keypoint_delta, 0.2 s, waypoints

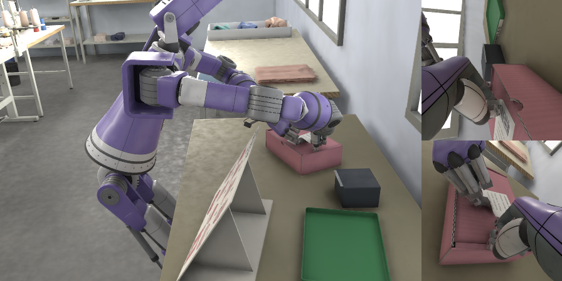R 336 706 1355, 0 100 5, 9 -5 99, 0, tips 20 59 106, 21 42 63, 6 40 64, -10 38 59. L 282 686 1410, 77 63 4, -14 11 98, 0, tips 15 -37 123, 18 -47 124, 6 -45 63, -10 -44 55. Base. Camera 1579, -2 43 90, 100 5 0

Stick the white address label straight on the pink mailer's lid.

R499506502501499497500500497t502508497i500500501m500499500r500500500 L501498500499501500499501500t504473487i505526483m500500499r500500500 B500500500
